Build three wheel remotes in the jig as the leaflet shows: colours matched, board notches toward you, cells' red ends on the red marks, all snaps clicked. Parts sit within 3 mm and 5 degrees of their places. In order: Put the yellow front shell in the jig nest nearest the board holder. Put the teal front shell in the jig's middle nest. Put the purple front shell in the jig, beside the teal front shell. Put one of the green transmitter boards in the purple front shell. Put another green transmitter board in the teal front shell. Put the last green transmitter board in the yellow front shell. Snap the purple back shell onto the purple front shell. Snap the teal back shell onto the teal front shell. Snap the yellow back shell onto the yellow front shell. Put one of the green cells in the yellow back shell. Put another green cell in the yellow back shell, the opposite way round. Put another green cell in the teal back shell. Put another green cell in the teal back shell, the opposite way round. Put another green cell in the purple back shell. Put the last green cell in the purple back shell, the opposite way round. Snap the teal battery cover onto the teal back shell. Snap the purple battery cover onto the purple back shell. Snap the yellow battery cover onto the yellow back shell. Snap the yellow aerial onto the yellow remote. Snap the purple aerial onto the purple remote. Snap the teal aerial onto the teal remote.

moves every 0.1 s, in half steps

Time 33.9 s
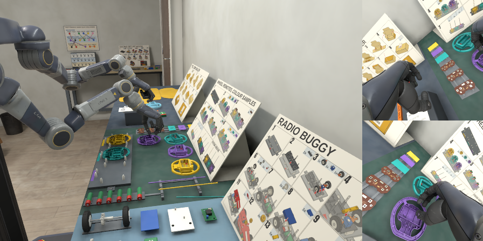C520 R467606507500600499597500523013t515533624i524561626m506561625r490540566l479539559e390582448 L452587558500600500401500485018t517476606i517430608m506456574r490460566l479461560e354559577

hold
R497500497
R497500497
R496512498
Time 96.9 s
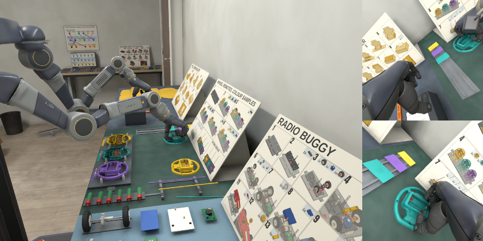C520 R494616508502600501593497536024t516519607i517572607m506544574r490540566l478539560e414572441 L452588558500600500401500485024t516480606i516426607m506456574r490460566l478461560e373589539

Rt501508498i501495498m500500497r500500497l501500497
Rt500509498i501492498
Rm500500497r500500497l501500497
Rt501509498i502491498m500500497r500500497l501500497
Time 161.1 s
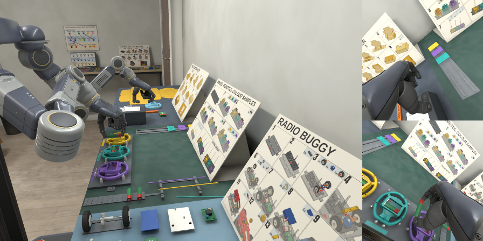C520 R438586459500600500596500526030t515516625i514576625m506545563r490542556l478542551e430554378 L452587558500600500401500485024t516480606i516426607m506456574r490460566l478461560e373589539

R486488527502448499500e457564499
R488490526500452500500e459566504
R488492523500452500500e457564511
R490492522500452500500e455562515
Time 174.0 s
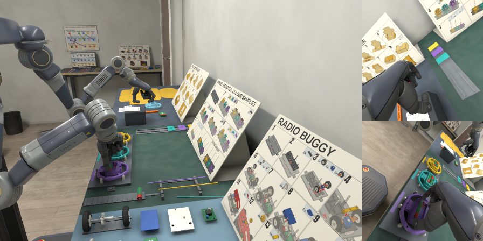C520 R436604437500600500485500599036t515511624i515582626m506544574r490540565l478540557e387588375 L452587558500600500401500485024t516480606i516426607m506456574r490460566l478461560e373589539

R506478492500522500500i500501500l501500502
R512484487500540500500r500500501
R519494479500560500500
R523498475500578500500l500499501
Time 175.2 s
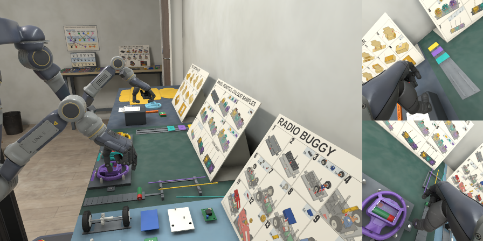C520 R452601421499600500600501506037t515511624i515582626m506544574r490540566l478539560e370597396 L452587558500600500401500485024t516480606i516426607m506456574r490460566l478461560e373589539

R529500470499590498500
R531498468499592498500
R529498473499588498500e594474475
R523498481500568497500e573478487
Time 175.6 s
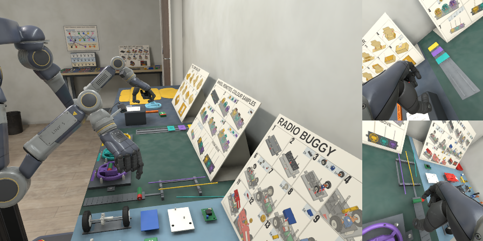C520 R459601415499600500582500442037t515511624i515582626m506544574r490540566l478539560e387593389 L452587558500600500401500485024t516480606i516426607m506456574r490460566l478461560e373589539

R514500485502546499500
R508502488500534500500
R509502489500532500500e519500528
R511502491500532500500e504512563
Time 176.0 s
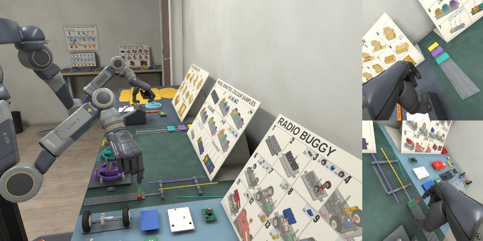C520 R462601412500600500560500420037t515511624i515583626m506544574r490540566l478539560e394591391 L452587558500600500401500485024t516480606i516426607m506456574r490460566l478461560e373589539

R509506489500532500500e495514583
R510510487498536501500e496510582
R508512485500540500500e504502576
R510512487500540500500e507496567
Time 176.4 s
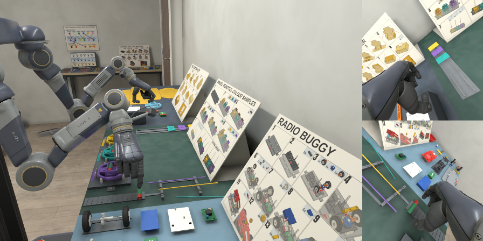C520 R465603409500600500537500407037t515511624i515583626m506544574r490540566l478539560e394593408 L452588558500600500401500485024t516480606i516426608m506456574r490460566l478461560e373589539

R510512487500536500500e511492556
R509508489499530498500e514490544
R505504493499518498500e509494526
R500500497
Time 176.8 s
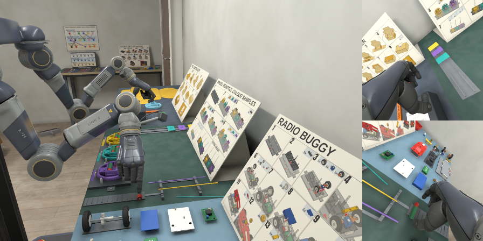C520 R467605407500600500516500401037t515511624i515583626m506544574r490540566l478539560e396592418 L452588558500600500401500485024t516480606i516426607m506456574r490460566l478461560e373589539

hold
R497500497500500500500
R499502498
R497514500
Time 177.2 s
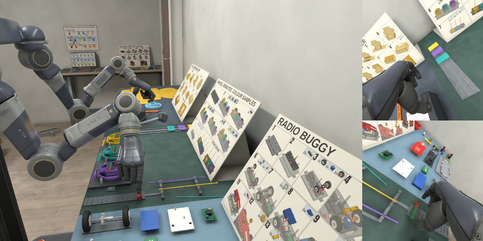C520 R467605407500600500515500401037t515511624i515583626m506544574r490540566l478539560e396592418 L452587558500600500401500485024t516480606i516426607m506456574r490460566l478461560e373589539

R496526501
R494526500
R496522498
R499520498
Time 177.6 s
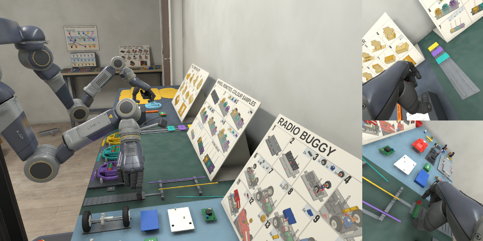C520 R466611407500600500516500401037t515511624i515583626m506544574r490540566l478539560e393593417 L452587558500600500401500485024t516480606i516426607m506456574r490460566l478461560e373589539

R499518498
R499510498
hold
hold
Rt500504500i500496500
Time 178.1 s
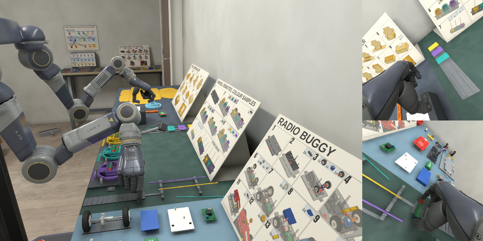C520 R466613407500600500516500401037t515511624i515583626m506544574r490540566l478539560e392593417 L452587558500600500401500485024t516480606i516426607m506456574r490460566l478461560e373589539

Rt500505500
Ri500495500
Rt500504500i500495500
Rt501500500i500499500
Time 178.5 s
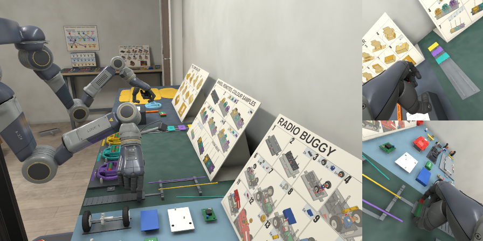C520 R466613407500600500516500401031t515515624i515578626m506544574r490540566l478539560e392593417 L452587558500600500401500485024t516480606i516426607m506456574r490460566l478461560e373589539

Rt501506499i501494499m500500499r500500499l501501499
Rt501512498i501489498m500500497r500500497l501500497
Rt501515498i502486498l501500497
Ri501487498m500500497r500500497l501500497
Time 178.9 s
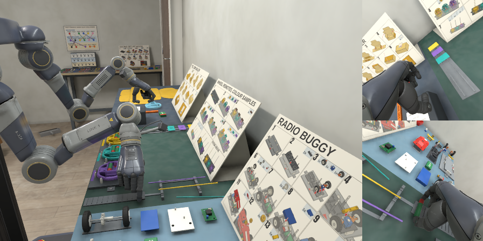C520 R466613407500600500516500401029t515517624i515577625m506544571r490540564l479539557e392593417 L452587558500600500401500485024t516480606i516426607m506456574r490460566l478461560e373589539

Rt500515498i501485498m500500497r500500497l501500497
Rm500500497r500500497
Rm500500497r500500497l500500498
hold
Rt501515498m500500497r500501497l500501498
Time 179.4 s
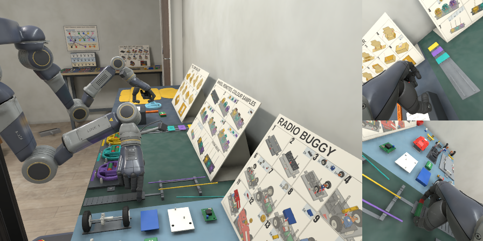C520 R466613407500600500516500401029t515517624i515577625m506544567r490540560l479539554e392593417 L452587558500600500401500485024t516480606i516426608m506456574r490460566l478461560e373589539

R497490500
R497478500500496500500m500500497r500501498l500501498
R497466503502490499500
R494458505502480499500
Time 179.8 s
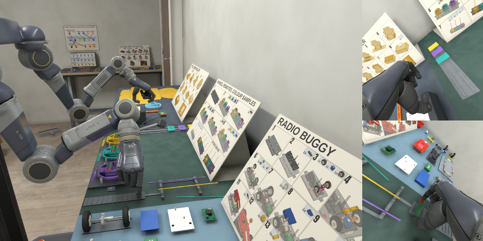C520 R466609408500600500519500402029t515517624i515577625m506544564r490541557l479540552e393593417 L452587558500600500401500485024t516480606i516426607m506456574r490460566l478461560e373589539

R488454513500460500500m500501499r500501499l500501499
R480460520500438500500
R475476524500422500500
R474492528500414500500r499501499
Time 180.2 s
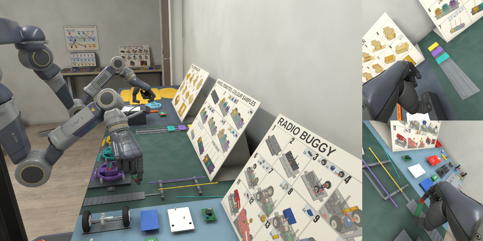C520 R462601412500600500558500419029t515517624i515577625m506545563r490542557l478541551e386595414 L452587558500600500401500485024t516480606i516426607m506456574r490460566l478461560e373589539

R473498531500410500500
R472500529500410500500
R474500528500410500500
R474500528502410499500
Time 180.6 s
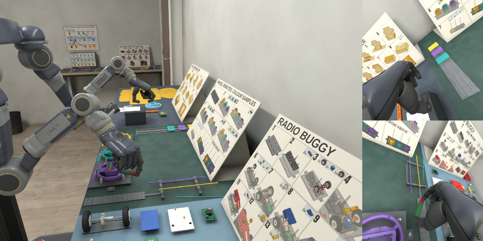C520 R457601419499600500596501473029t515517624i515577625m506545563r490543556l478541551e373598408 L452587558500600500401500485024t516480606i516426608m506456574r490460566l478461560e373589539

R475498529502410499500
R473498531500410500500
R474500528500408500500
R474500528501408502500
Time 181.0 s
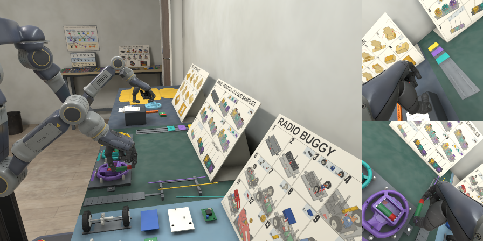C520 R451601425500600499592500540029t515517624i515577625m506545563r490543556l478541551e369598408 L452587558500600500401500485024t516480606i516426607m506456574r490460566l478461560e373589539

R474500528501410502500
R472500529500410500500
R472500529501408502500
R475500529501412502500
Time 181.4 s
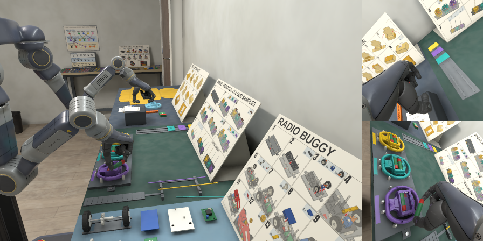C520 R446601432500600500546500589029t515517624i515577625m506545563r490543556l478541551e378597408 L452587558500600500401500485024t516480606i516426607m506456574r490460566l478461560e373589539

R480500523501430502500
R485500516501450502500
R488500513500458500500e526494481
R489500512500462500500e526492459
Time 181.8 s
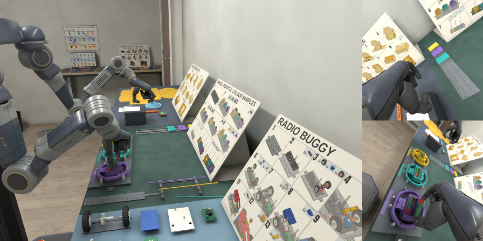C520 R443601436500600500504500600029t515517624i515577625m506545563r490543556l478541551e385596407 L452587558500600500401500485024t516480606i516426607m506456574r490460566l478461560e373589539

R488500508500466500500e524492454
R491500505501476502500e518492466
R494500502e510496484
R497498500500498500500
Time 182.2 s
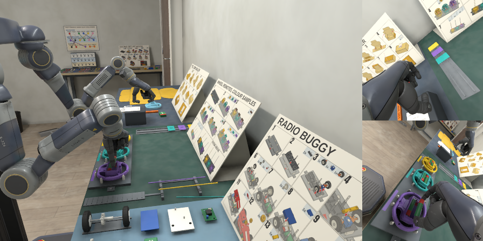C520 R441601438500600500486500599029t515517624i515577625m506545563r490543556l478541551e389595400 L452587558500600500401500485024t516480606i516426608m506456574r490460566l478461560e373589539

R497498500
hold
R499504498
R500510497500498500500
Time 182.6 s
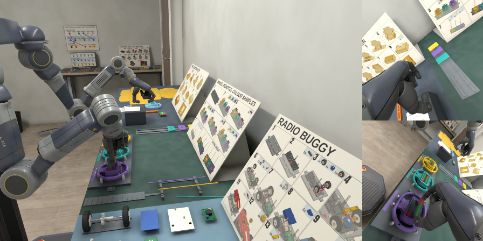C520 R441602438500600500486500599029t515517624i515577625m506545563r490543556l478541551e389595400 L452587558500600500401500485024t516480606i516426607m506456574r490460566l478461560e373589539

R499512496
R497512497
R499510498t500507499i501492499
Rt500501500i500499500
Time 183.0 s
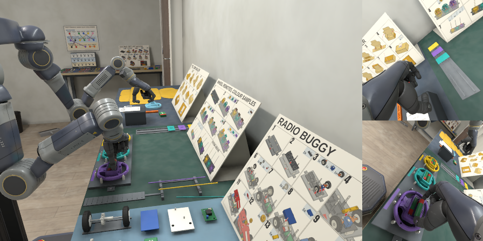C520 R441604437500600500485500599029t515517624i515577625m506545563r490543556l478541551e387595400 L452587558500600500401500485024t516480606i516426607m506456574r490460566l478461560e373589539

Rt500499500i500502500
Rt500498500i500503500
Rt500497500i500504500
Rt500496500i500503500
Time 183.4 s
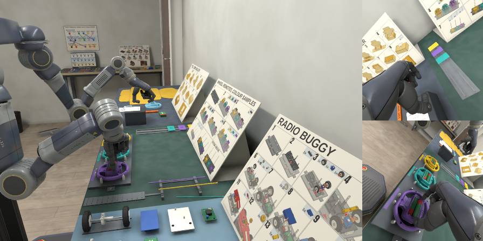C520 R441605437500600500485500599034t514514624i515580626m506545563r490543556l478541551e387595400 L452587558500600500401500485024t516480606i516426607m506456574r490460566l478461560e373589539

Rt500497500m500499504r500498502l500499502
Rt500499500m500498507r500498506l501498505
Rm500498507r500500505l500499504
Rt501500500m500500506r500500503l501498503
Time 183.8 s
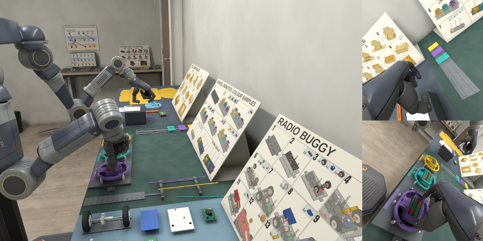C520 R441604437500600500485500599036t514511624i515582626m506543569r490541561l478540555e387595400 L452587558500600500401500485024t516480606i516426607m506456574r490460566l478461560e373589539

Rm500501504r500500502l501499504
Rm500501503r500500502
Rr500500502l500501503
R500492494t500508500i501492500r500499503 L510506494
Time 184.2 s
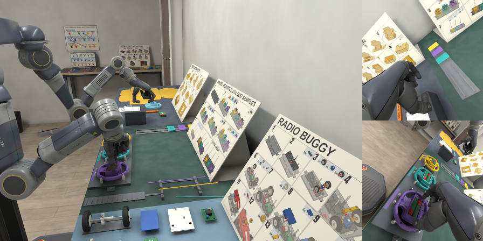C520 R441604437500600500485500599037t515511624i515582626m506544574r490541563l479539559e387595400 L452587558500600500401500485024t516480606i516426607m506456574r490460566l478461560e373589539

R508478488500502500500t500512500i501488500l500500501 L531518484
R521472472500506500500t500511500i500488500e526488475 L556530473502498499500
R537474450500510500500t500510500i500488500e532484460 L574538463500498497500
R549478434500514500500t500510500i500494500e536480456 L581544460500498497500
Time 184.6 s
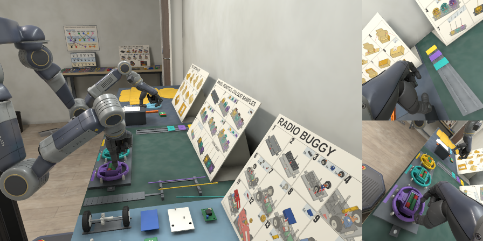C520 R446600431500600500489500599017t515524625i515568626m506544574r490540566l478539560e392593395 L463594553501600500401500484024t516480606i516426607m506456574r490460566l478461560e376588538

R557476425500516500500t500508500i500494500e539476453 L586546459502498496500
R560474422502518499500t500504500i500496500e537468442 L583548461502498496500
R560474422502518499500t500503499i500494499e534460429 L577550463502498496500
R559476421500516500500t501513496i502485495m500500498r500501498l501501498e530452422 L562546471500498494500
